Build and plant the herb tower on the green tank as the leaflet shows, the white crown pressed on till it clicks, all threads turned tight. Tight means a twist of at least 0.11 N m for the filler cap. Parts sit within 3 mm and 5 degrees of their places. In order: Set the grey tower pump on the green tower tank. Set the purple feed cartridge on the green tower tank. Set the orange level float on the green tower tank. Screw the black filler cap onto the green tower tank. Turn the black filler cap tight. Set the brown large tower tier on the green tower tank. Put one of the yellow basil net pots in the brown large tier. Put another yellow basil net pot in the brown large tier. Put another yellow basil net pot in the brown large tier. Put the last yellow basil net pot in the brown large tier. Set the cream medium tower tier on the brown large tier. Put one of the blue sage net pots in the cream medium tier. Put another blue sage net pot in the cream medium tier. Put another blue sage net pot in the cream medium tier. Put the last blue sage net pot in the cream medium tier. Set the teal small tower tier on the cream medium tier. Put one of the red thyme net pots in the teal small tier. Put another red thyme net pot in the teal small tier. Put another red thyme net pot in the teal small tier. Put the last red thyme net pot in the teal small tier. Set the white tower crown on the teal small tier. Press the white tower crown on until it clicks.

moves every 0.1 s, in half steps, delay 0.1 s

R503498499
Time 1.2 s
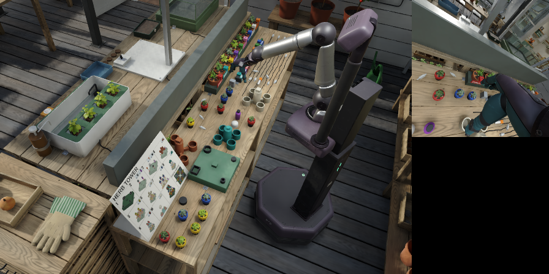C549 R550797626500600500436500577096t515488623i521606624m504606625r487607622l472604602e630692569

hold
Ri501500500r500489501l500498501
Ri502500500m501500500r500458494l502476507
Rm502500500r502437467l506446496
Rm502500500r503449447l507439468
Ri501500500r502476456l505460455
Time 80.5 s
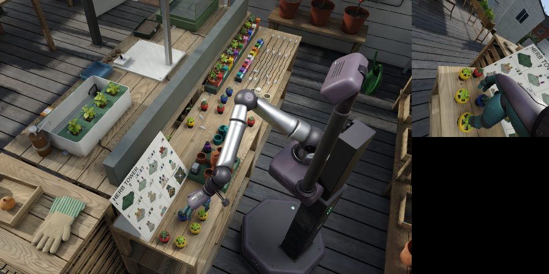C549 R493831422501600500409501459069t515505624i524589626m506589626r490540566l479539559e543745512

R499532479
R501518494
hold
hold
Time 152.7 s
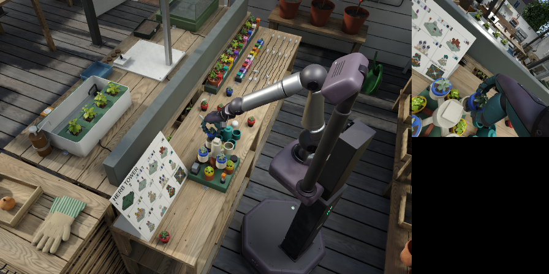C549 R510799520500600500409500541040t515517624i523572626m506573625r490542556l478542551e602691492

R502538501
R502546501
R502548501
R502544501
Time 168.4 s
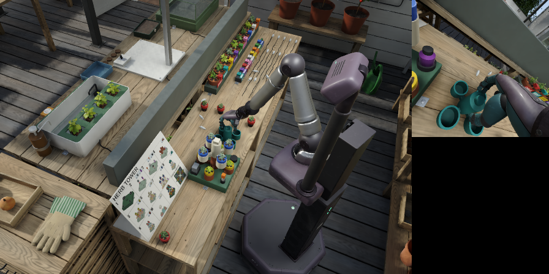C549 R536837560501600500418501557055t515510625i524580625m506580625r490540566l478539559e590705528

Rt500504500i500495500m500495500
Rt500504500i500495500m500495500
Rt500504500i500500499m500495500
Rt500505500i500501500m500495500
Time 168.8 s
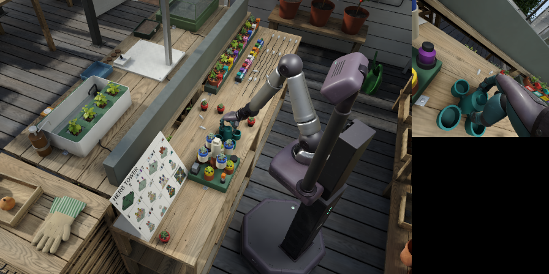C549 R536838560500600500418500557045t515515625i524574625m506574625r490540566l478539559e589705529

Rt500501500i500499500m500499500
R500496500t500511498i499493499m500495498r500500499l500500499
R500480500t501522495i499488498m499490496r500500497l501500497
R500456500t502529492i499486497m499487495
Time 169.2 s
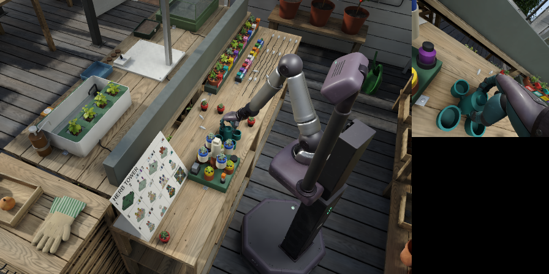C549 R536838560501600500418501557042t515516625i523574625m506573625r490540565l478539559e589705529

R502420501t502528493i499486497r500500497
R503390499t502528493i498484497m500485496r500500497l501500498
R502366496502498501500l501500498
R501354494500496500500r500500497l500500498
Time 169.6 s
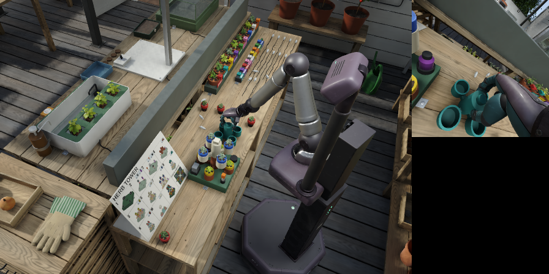C549 R535826560500600500418500557040t515518624i524573625m506572625r490540562l479539556e599697521

R498348486500494500500t502529492m500486495l500500498
R496346480500492500500r500501497l500500498
R492348470500488500500
R489352457500482500500r500501498l500501498
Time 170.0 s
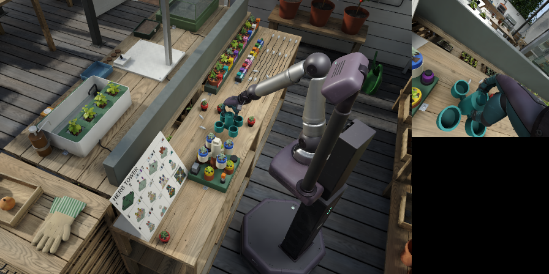C549 R535803558500600500416500554040t515518624i524573625m506572625r490541559l479540553e616691508

R483360441500476500500
R476368425500468500500
R469384406500462500500r500501499l500501499
R464402388497454501500
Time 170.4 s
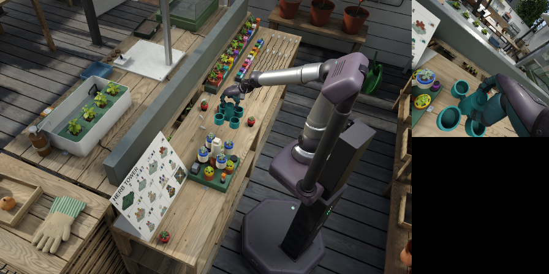C549 R532781549500600501410500543040t515518624i524573626m506572625r490541557l478540552e622688492

R459424375497448501500
R454442366497444501500r499501499
R453460359499442502500
R453472359500442500500
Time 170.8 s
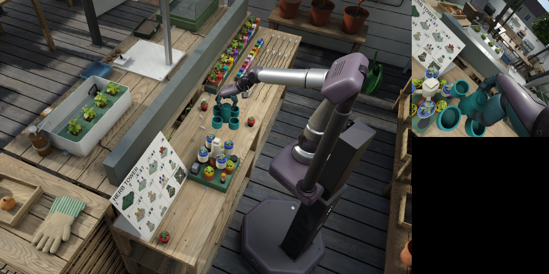C549 R525769530500600500401500517040t515518624i524573626m506572625r490542556l478541551e623689483

R456480363500444500500
R462488374498448499500
R472506408497462501500
R484524444497476501500
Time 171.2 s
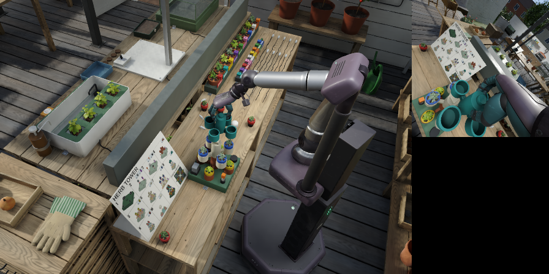C549 R518767509501600501401501487040t516518624i524573626m506572625r489543556l478541551e623688485

R494526475
hold
hold
hold
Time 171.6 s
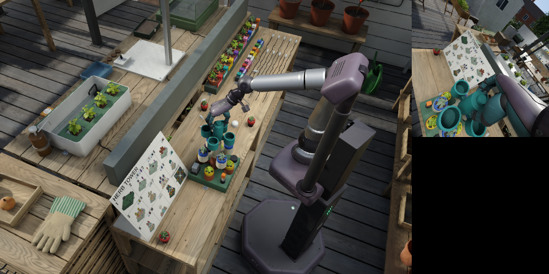C549 R516770504500600500402500480040t516518624i524573626m506572625r489543556l478541551e622688489

hold
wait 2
R504498502
R505498504
hold
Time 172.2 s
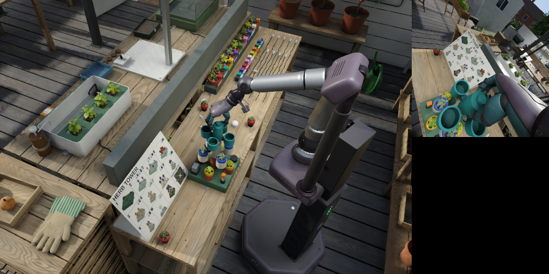C549 R516770504500600500402500480040t516518624i524573626m506572625r489543556l478541551e622688489

hold
Rt501529493
hold
hold
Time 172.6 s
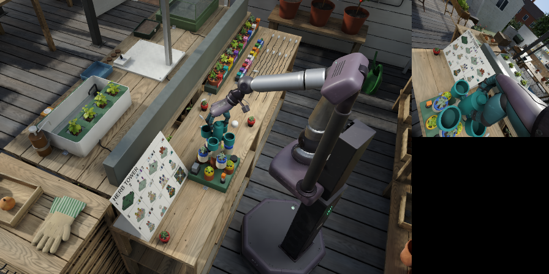C549 R516771504500600500402500480040t515517624i524573626m506572625r489543556l478541551e622688489

R500506500
R499514502499502502500
R499524502
R500530500
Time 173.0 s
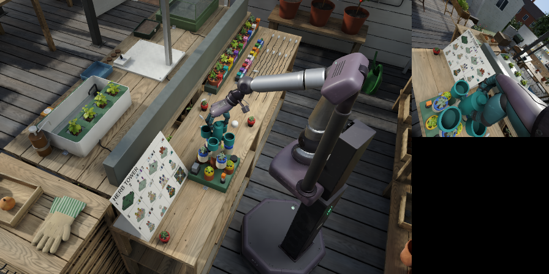C549 R516772504500600500402500481040t515517624i524572625m506572625r489543556l478541551e621688491

R502532501
R503530499
R504520500
R503510499
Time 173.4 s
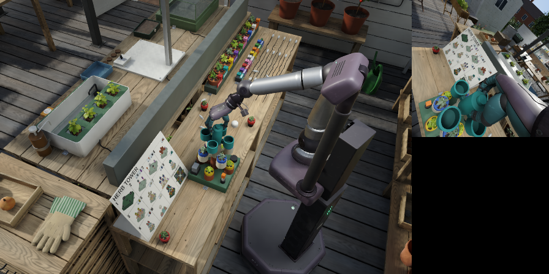C549 R516777504500600499402499481040t515517624i524572625m506572625r489543556l478541551e620688494

hold
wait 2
Rt501515498i499492499m500493498
R504498502498502499500t501500500i500499500m500499500
Rt500498500i500502500m500502500
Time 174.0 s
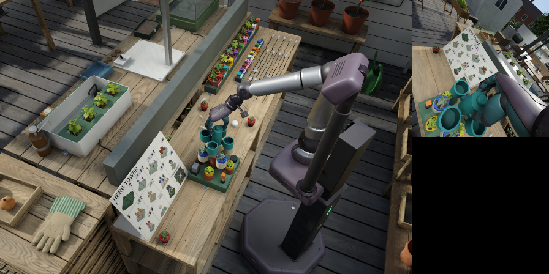C549 R516778504500600499402499481041t514516625i524572626m506572625r489543556l478541551e620688495

Rt500497500i500504500m500504500
R502498501499502502500t500492500i500511500m500511500r500499502l500499501
R502496501t500487499i500516499m500516499r501497503l501497503
R503480499t500491500i500512500m500512500r500498506l501498505
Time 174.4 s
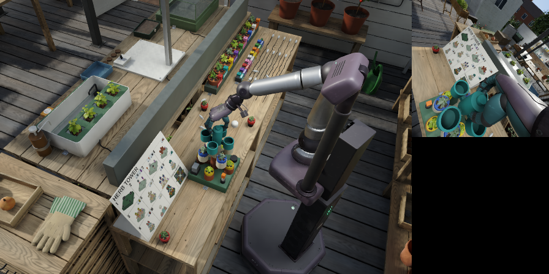C549 R516778504500600498402499482055t515510625i524580626m506580626r490542557l478541552e620688495

R503464504t500496500i500505500r500499504l501499503
R500462529500504500500t500501500m500501500r500500503l500500502
R497474558500508500500r500500502l500500504
R494504590500512500500r500500502l500501503e488504558
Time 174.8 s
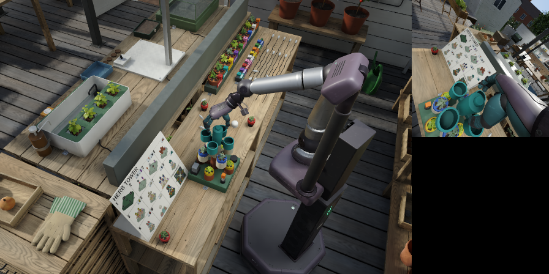C549 R515773506499600499401499483069t514504624i524589626m506589625r490540562l478539556e621688493

R491536610500516500500r500500502l501501503
R488558620500518500500r500500502l501500502
R488568625500518500500r500500502
R488572625502518501500r500500502
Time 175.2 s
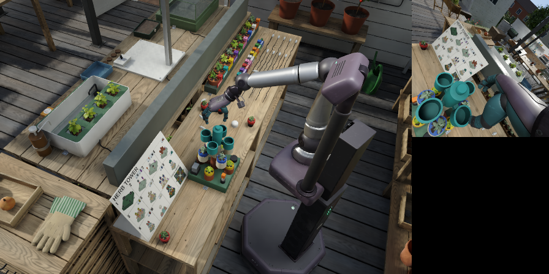C549 R514779523499600498400499492068t514505624i524589626m506589625r490540565l479539560e617690508

R491572624503518499500
R491572624503520499500
R490572626502520501500
R491574624502520501500
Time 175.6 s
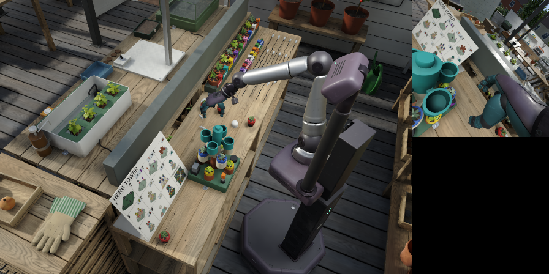C549 R512790542500600499400500502068t515505624i524589626m506589625r490540566l479539560e611695522

R490574626502518501500
R489572623502518501500
R488572625502518501500
R490572626502520501500
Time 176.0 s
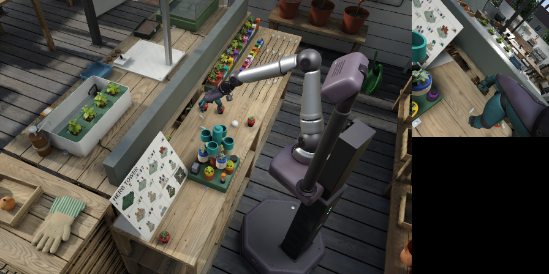C549 R509801562499600499401500512068t514505624i524589626m506589625r490540566l479539560e605703535

R490572626501520498500
R491572624501520498500
R489572623503518499500
R489572623502518501500
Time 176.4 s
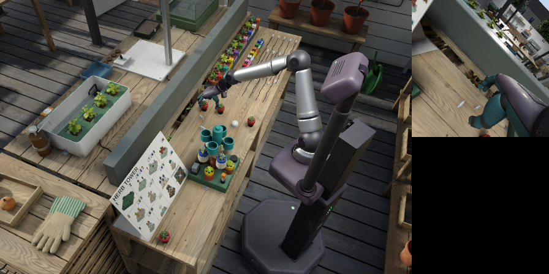C549 R507813582500600499402500522068t515505624i524589626m506589625r490540566l479539560e599713546

R488572625502518501500
R490572626502520501500
R489572623502520501500
R491568615502518501500
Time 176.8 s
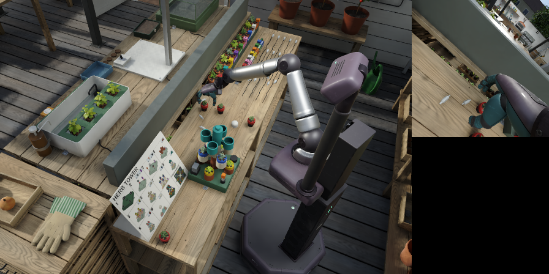C549 R505824602500600499405500532068t514505624i524589626m506589625r490540566l479539560e593726555

R491562604502516501500
R492548584502512501500
R495536562502510501500
R498520537
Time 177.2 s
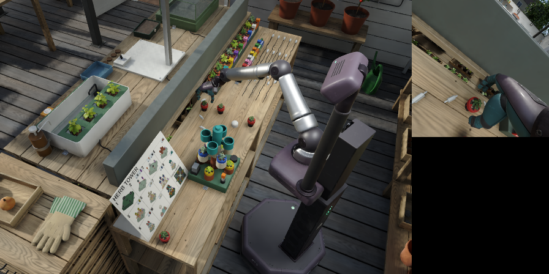C549 R504834618500600500408500539068t514505624i524589626m506589625r490540566l479539560e588738561

hold
hold
hold
hold
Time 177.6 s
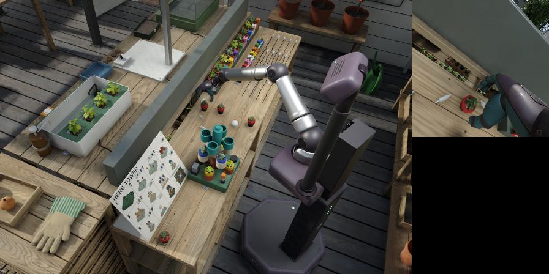C549 R503836621500600500409500541068t515505624i524589626m506589625r490540566l479539560e588741562

hold
hold
R501498498
hold
R500498496
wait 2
R503498499
hold
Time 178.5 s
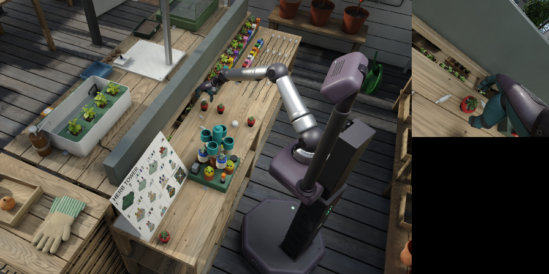C549 R503836621500600500409500541068t515505624i524589626m506589625r490540566l479539560e588740561

hold
R500512500t500505500i500496500m500495500
R500528500
R500544500t500505500i500496500m500495500
R500554500t500505500i500496500m500495500
R503554499t500505500i500496500m500495500
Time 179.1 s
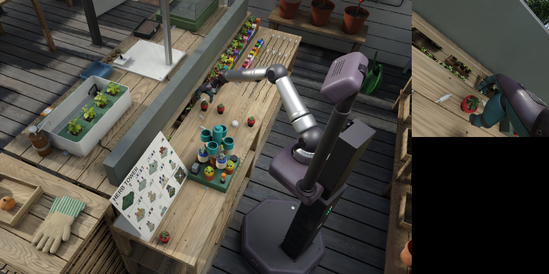C549 R503840621500600500409500541059t515510624i524584626m506583625r490540566l479539560e587744563

R503546499i500496500m500495500
R503532499t500504500i500495500m500495500
Rt500504500i500495500m500495500
Rt500504500i500495500m500495500
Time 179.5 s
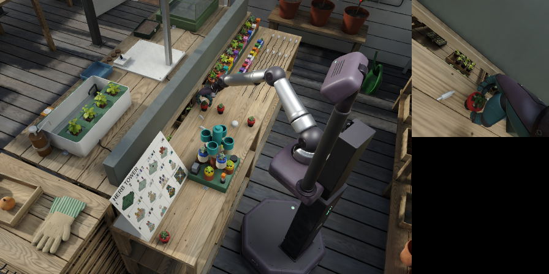C549 R503848621500600500409500541048t515515624i524579626m506577625r490540566l479539560e586748564

Rt500504500i500494500m500495500
Rt500499500i500494500m500495500
Ri500497500m500501500
Rt501505499m500499499r500500499l500500499
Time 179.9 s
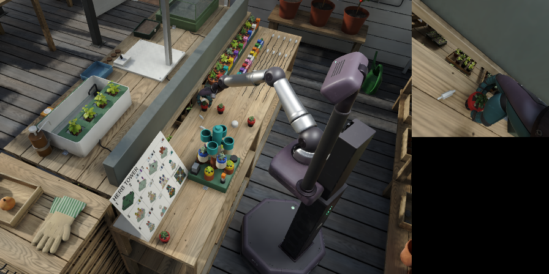C549 R503848621500600500409500541042t515516624i524573626m506572625r490540566l479539560e586748564

Rt501512499i500498499m500498499r500500497l500500498
Rt501514498i499496499m500495499l501500497
R501494498i499494499r500500497
R501480498i499492498m500493498r500500497l501501497
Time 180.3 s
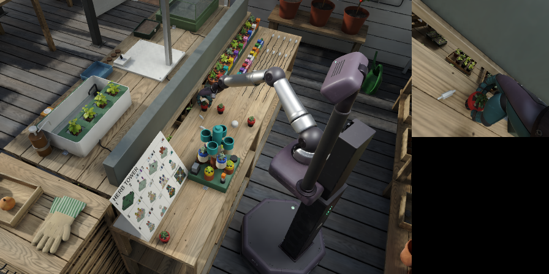C549 R503848621500600500409500541040t515518624i524574626m506573625r490540563l479539558e586748564

R500460491500498500500r500500497
R501438465500492500500r500500497l500500498
R502424435500482500500i499494499m500494499r500500497l500500498
R502416406500474500500
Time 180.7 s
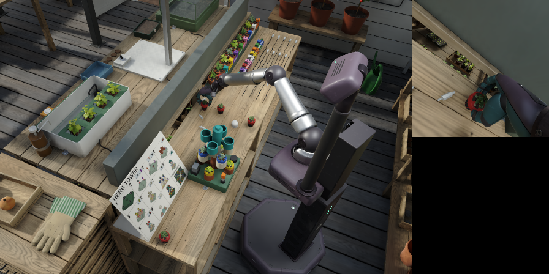C549 R503842619500600500408500540040t515518624i524573625m506572625r490540560l479540555e588742562

R503414389500470500500m500495499r500501498l500501498
R503414380498468499500
R502414377498468499500
R502414377498466499500t501512498r500501499l500501498
